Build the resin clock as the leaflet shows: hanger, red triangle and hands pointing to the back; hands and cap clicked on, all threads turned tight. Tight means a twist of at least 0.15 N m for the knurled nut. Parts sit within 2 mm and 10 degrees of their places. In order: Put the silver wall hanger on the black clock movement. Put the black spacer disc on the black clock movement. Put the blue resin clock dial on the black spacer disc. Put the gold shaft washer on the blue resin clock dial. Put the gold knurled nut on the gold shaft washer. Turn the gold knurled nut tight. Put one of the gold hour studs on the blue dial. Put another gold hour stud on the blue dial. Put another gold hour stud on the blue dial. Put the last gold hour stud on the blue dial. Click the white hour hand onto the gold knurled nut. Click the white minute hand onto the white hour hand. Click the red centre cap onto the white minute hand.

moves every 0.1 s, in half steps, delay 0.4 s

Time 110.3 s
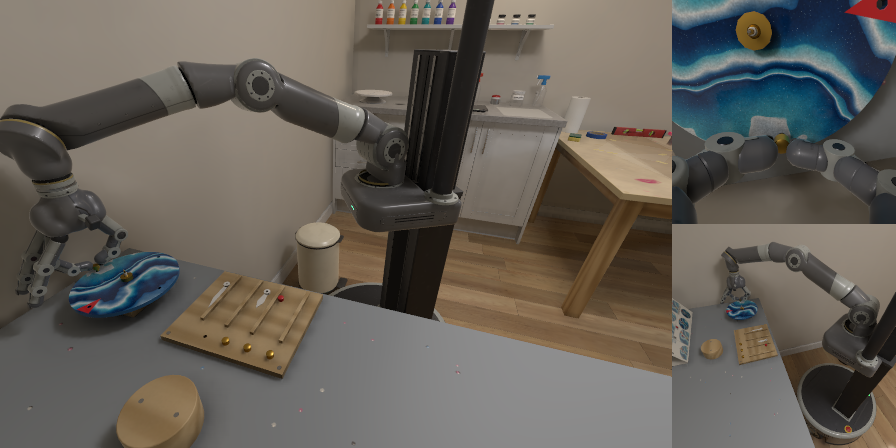C530 R372607382499600501446500416005t500483658i530611667m500512660r470611668e456522431

Rt500501500m500499500
R500498500t500499500m500501500
R500496500t500497500m500502500
R504494499500498500500t500496500m500504500
R511490496500496500500t500496500i500506496m500506500r500506496
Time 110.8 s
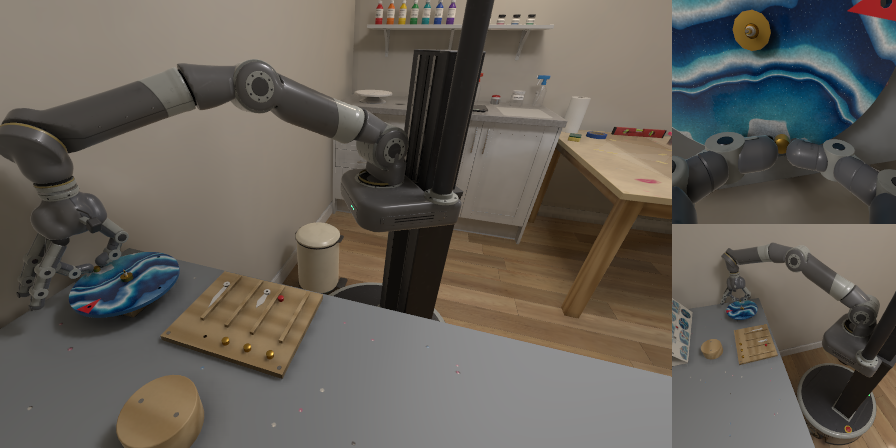C530 R372607382499600501446500416005t500483658i530611667m500512660r470611668e456522431

R534482484500484500500i500509493m500505500r500510493
R560476471500472500500i500510492r500511492
R588472457500460500500i500508494r500507494
R609476450500450498500i500505496r500504496
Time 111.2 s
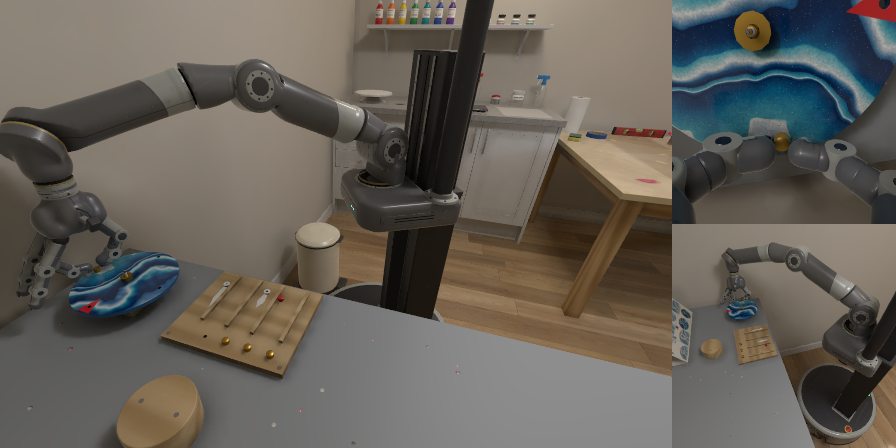C530 R372606382499600501447500415011t500481658i530611667m500515660r470611668e457520432

R618482444502446498500r500504496
R620488443502444498500
R620494443500444498500i500503497
R620500443500446498500i500503497
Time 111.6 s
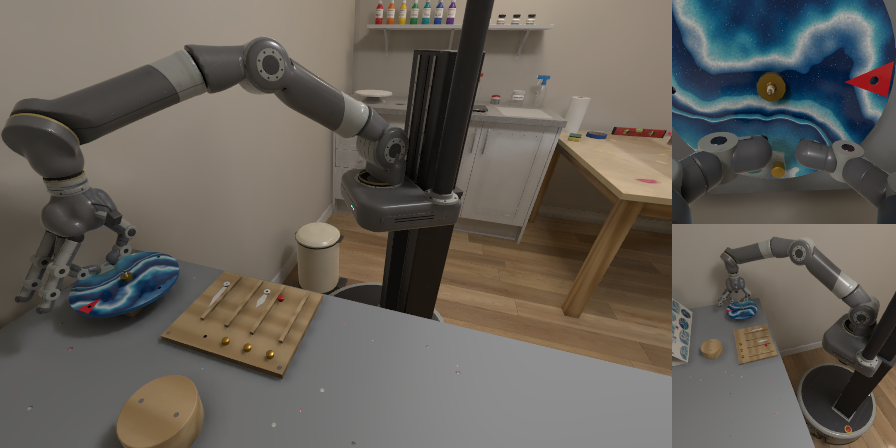C530 R387601375498600500469500405017t500479658i530623658m500519660r470621660e467506432

R618506444500446498500
R617512442500444498500
R616522446502446498500i500503497
R613530449502450498500i500503497
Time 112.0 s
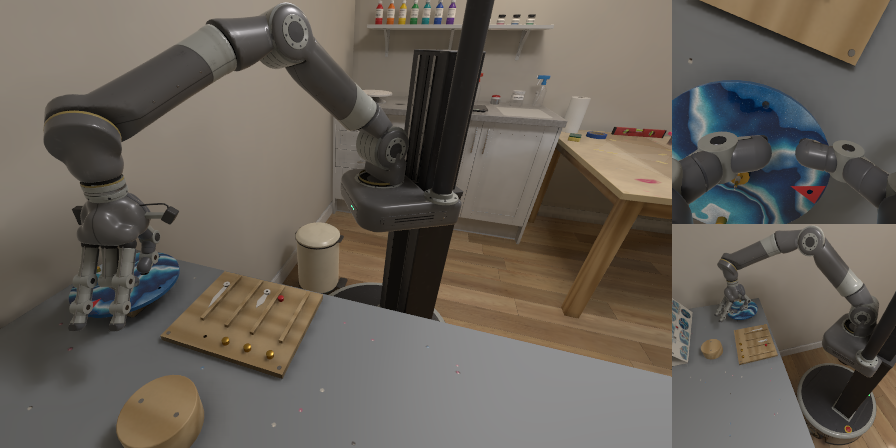C530 R414599362499600500511500401017t500479658i530620661m500519660r470621660e477495432

R591536455500458498500i500503497
R565538468500470500500i500503497
R538534483500484500500
R515524493498494498500i500505496
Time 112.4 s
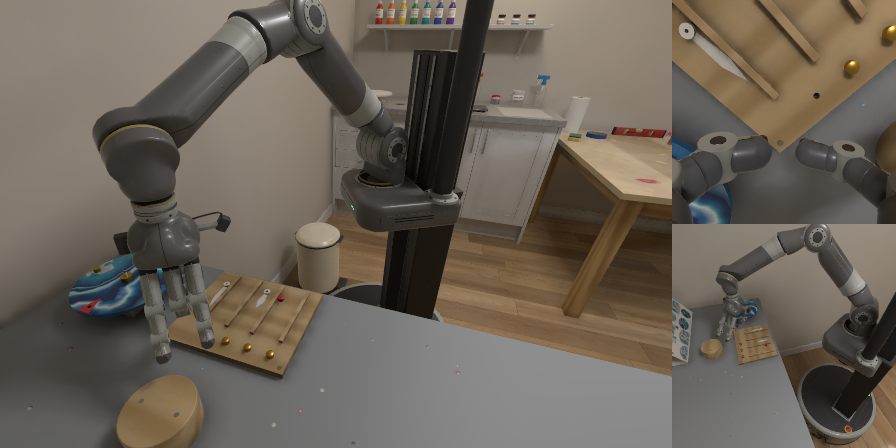C530 R440603350500600500551500414017t500478658i530618663m500519660r470621660e483493428

R502510500498498498500
R498502502i500506495
Ri500505496
Ri500504496
